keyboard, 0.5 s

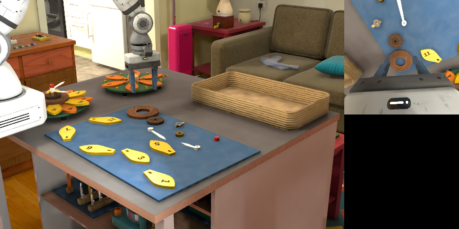R -108 498 1549, 0 100 0, -93 0 -38, 66. Base. Camera 625, -1 36 93, 100 2 0

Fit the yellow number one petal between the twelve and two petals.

> d17 s115 q4
